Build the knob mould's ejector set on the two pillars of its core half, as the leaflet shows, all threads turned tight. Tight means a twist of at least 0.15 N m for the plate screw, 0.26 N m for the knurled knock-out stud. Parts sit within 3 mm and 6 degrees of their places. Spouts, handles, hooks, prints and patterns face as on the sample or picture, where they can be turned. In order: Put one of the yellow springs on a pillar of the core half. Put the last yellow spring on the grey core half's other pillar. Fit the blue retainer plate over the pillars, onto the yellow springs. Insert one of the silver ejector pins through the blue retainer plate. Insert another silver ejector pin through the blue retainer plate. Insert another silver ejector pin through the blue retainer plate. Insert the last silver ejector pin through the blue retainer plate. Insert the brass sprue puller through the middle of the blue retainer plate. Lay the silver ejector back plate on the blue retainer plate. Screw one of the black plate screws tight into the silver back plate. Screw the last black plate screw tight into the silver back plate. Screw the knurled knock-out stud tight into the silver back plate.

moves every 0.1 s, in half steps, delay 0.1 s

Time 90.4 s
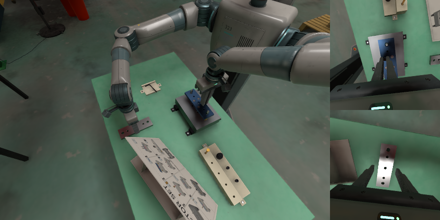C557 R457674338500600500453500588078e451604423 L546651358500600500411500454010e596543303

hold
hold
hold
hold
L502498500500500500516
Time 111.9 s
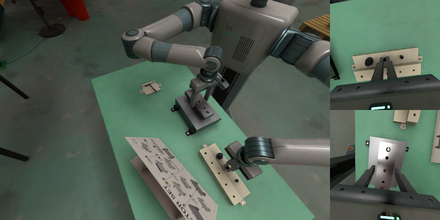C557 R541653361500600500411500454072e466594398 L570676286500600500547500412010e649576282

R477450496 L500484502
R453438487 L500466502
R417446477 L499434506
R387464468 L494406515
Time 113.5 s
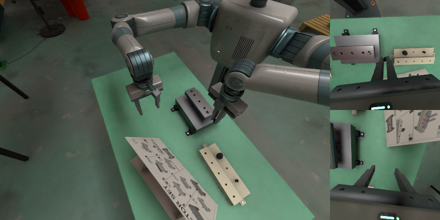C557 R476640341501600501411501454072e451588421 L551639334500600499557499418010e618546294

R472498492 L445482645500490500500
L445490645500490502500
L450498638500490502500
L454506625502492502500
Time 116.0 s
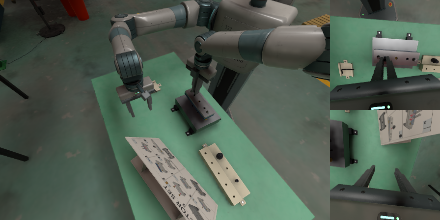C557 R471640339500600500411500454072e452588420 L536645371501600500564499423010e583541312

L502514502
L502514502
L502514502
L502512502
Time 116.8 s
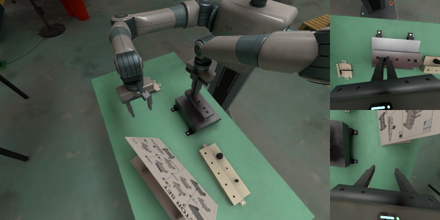C557 R471640339500600500411500454072e452588420 L536648371500600500564500423010e582543311

hold
hold
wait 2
L504498499500544500500
L504498499500590500500
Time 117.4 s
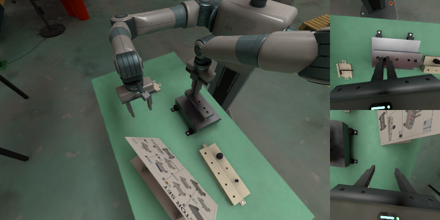C557 R471640339500600500411500454072e452588420 L536648371500600500564500423010e582543311

L504498499500628500500e498546474
L502498500500644500500
L502498502500648500500
L502498502500650500500e498548476
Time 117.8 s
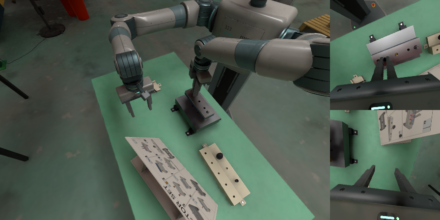C557 R471640339500600500411500454072e452588420 L536648371500600500505500400010e581550307

L502498502500650500500
L502498502500652500500e497544482
L502498502500652500500
L502498502502652500500e499540484
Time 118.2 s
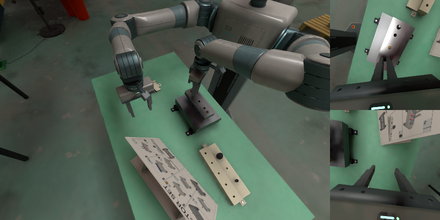C557 R471640339500600500411500454072e452588420 L536648371500600500431500428010e581556305

L502498502502650500500
L502498502502650500500
L502498502500650500500e498538486
L502498502500652500500
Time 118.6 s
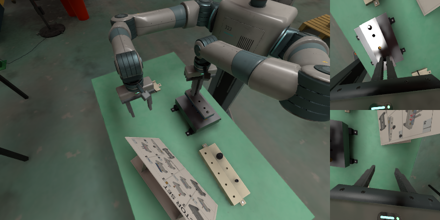C557 R471640339500600500411500454072e452588420 L536648371500600500400500500010e581562302

L502498502500652500500
L502498502500652500500e498534490
L502498502500652500500
L502498502500652500500
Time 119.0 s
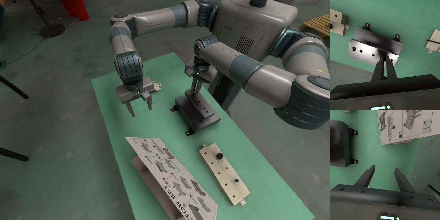C557 R471640339500600500411500454072e452588420 L536648371500600500431500573010e580567301

L502498502502652500500e501530492
L502498502502650500500
L504498501500650500500
L504498501500644500500
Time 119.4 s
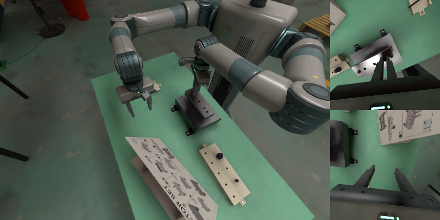C557 R471640339500600500411500454072e452588420 L536648371500600500506500600010e580571300

L504498501500606500500
L502498502500562500500
hold
hold
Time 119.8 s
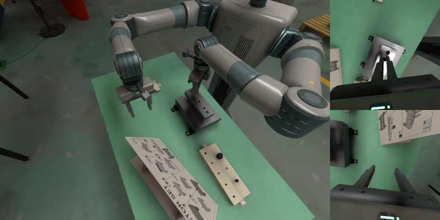C557 R471640339500600500411500454072e452588420 L536648371500600500557500582010e579575300

hold
hold
L502498502500502500510
L502498502500498500500
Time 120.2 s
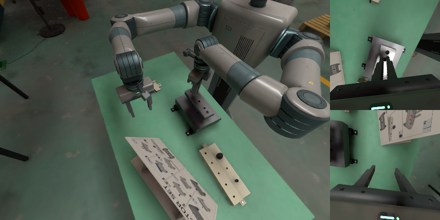C557 R471640339500600500411500454072e452588420 L536648371500600500559500581015e579575300

L502490502500486500500e506490497
L502484502500464500500e506482499
L502484502500426500500e506476501
L502490502500390500500e508472501
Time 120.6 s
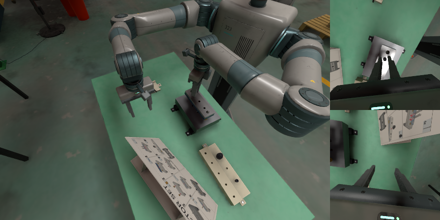C557 R471640339500600500411500454072e452588420 L536647371500600500546500589020e580572300

L502494500500366500500e509470503
L502496500500354500500
L502498500500348500500
L502498502500346500500
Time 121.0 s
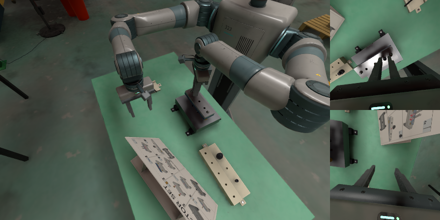C557 R471640339500600500411500454072e452588420 L536646371500600500473500596020e580567301

L502498502500346500500e505468507
L502498502500346500500
L502498502500346500500
L504500501500346500500e506466509
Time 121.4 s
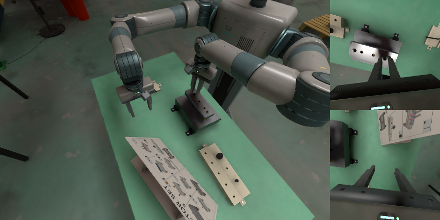C557 R471640339500600500411500454072e452588420 L536646371500600500411500546020e581562302

L502498500500346500500
L502498500500346500500
L502498500500346500500e506462513
L502498502500346500500
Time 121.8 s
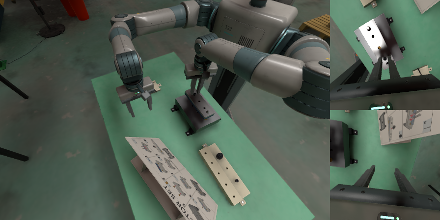C557 R471640339500600500411500454072e452588420 L536646371500600500406500465020e582556304

L502498502500348500500
L502498502500348500500e503458520
L502498502500346500500
L502498500500346500500
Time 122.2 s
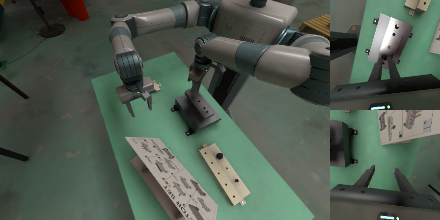C557 R471640339500600500411500454072e452588420 L536646371500600500461500408020e582549307

L504498499500346500500e504456526
L502498502500346500500
L502498502500346500500
L502498502500346500500e502450534
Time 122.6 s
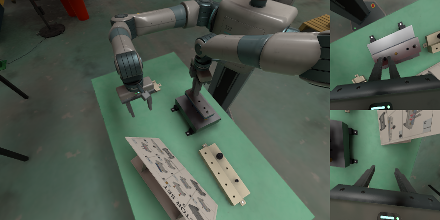C557 R471640339500600500411500454072e452588420 L536646371500600500542500409020e583542311

L502498502500346498500
L502500500500352498500
L502508500500376498500
L502514500498410500500
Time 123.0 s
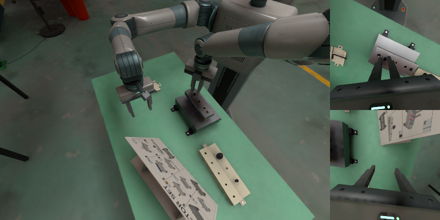C557 R471640339500600500411500454072e452588420 L536646371500600500594500466020e583534317

L502514500498446500500
hold
hold
L504500501500498500480
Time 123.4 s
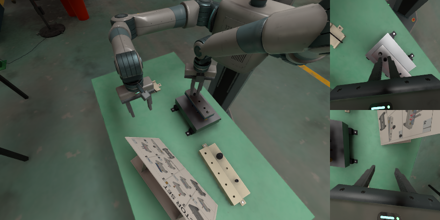C557 R471640339500600500411500454072e452588420 L536648371500600500599500489020e582532320

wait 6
L502498502
hold
L503498504
hold
hold
L503498504502544502500
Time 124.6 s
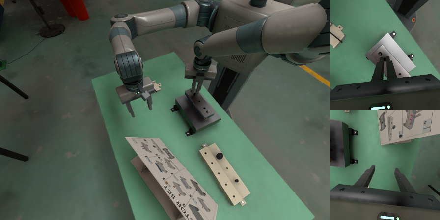C557 R471640339500600500411500454072e452588420 L536648371500600500599500489010e582532320

L503498504502588502500e501536469
L503498504502628502500
L503498504502644500500
L503498504502648500500
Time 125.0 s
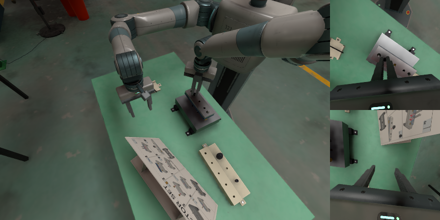C557 R471640339500600500411500454072e452588420 L536648371500600500585500448010e582537316

L503498504502650502500e501558459
L503498504502650502500
L501498504502652502500
L501498504502652500500e501554467
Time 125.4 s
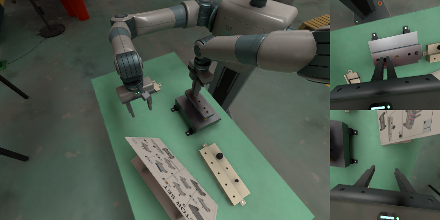C557 R471640339500600500411500454072e452588420 L536648371500600500522500402010e581545310

L501498504502652500500
L501498504502652500500
L501498504502652502500e502548473
L501498504502650502500
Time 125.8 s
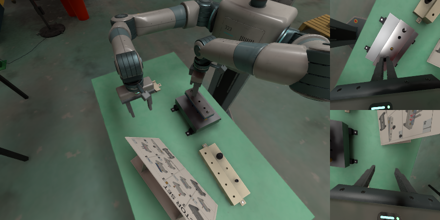C557 R471640339500600500411500454072e452588420 L536649371500600499445500417010e581552307

L503498504502650502500
L503498504502650500500e499544480
L503498504502652500500
L503498504502652500500
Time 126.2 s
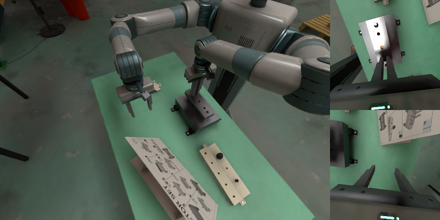C557 R471640339500600500411500454072e452588420 L536649371500600500402500482010e581558304

L503498504502652500500e500538486
L503498504502652500500
L503498504502652500500
L503498504502652500500e500538488
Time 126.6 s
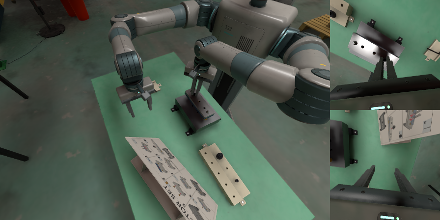C557 R471640339500600500411500454072e452588420 L536649371500600500419500558010e580563302

L503498504502650500500
L503498504502650500500
L503498504500650500500e498534490
L503498504502652500500
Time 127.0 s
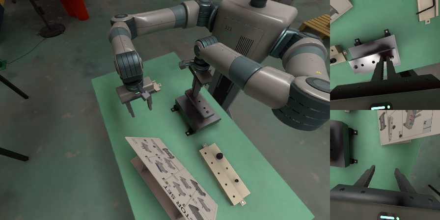C557 R471640339500600500411500454072e452588420 L536649371500600500486500599010e580569301

L503498504502644500500
L503498504502608500500e499526494
hold
hold
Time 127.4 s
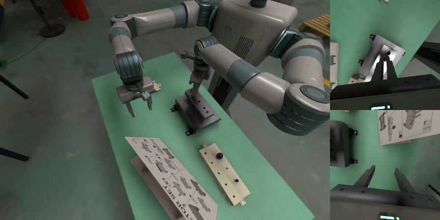C557 R471640339500600500411500454072e452588420 L536649371500600500553500585010e579572300

hold
hold
hold
L503498504502500502510
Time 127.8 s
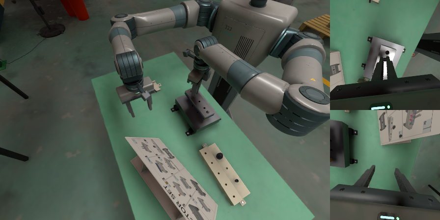C557 R471640339500600500411500454072e452588420 L536649371500600500559500581010e579572300

L503496504502498502500
L502488502500486502500
L502482500500466500500
L502482500500426500500e507474503
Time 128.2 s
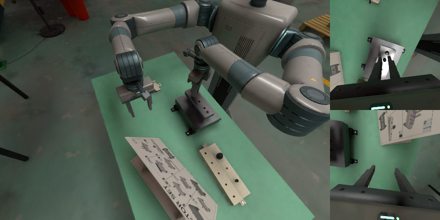C557 R471640339500600500411500454072e452588420 L536648372500600500556500583020e580571300

L502488500500390500500e507470505
L502494500500364500500e507468505
L502496502500354498500
L502496502500348498500
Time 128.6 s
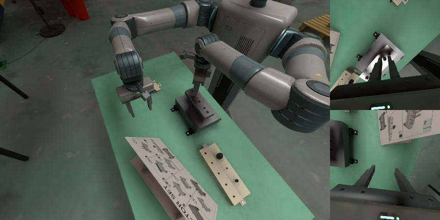C557 R471640339500600500411500454072e452588420 L536646372499600500503500600020e581566301

L502498502500346500500e505468507
L502498502500346500500
L502498500500346500500e508464509
L502498502500346500500
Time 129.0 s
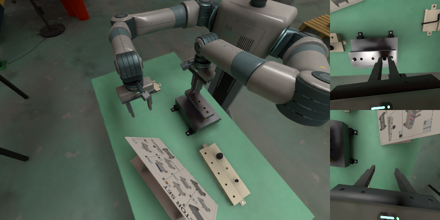C557 R471640339500600500411500454072e452588420 L536646372500600500429500571020e581561303

L502498500500346500500
L502498502500346500500e506464511
L502498502500346500500
L502498502500346500500e507458515
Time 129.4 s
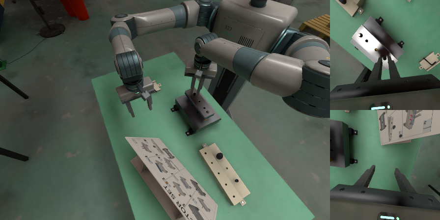C557 R471640339500600500411500454072e452588420 L536646372500600500400500496020e582555305

L502498502500346500500
L502498500500348500500e505456519
L502500500500348500500
L502498500500346500500
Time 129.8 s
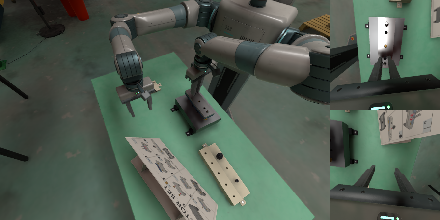C557 R471640339500600500411500454072e452588420 L536646372500600500435500424020e582548308

L502498502500346500500e504454526
L502498502500346500500
L502498502500346500500
L502498502500346500500e502448536
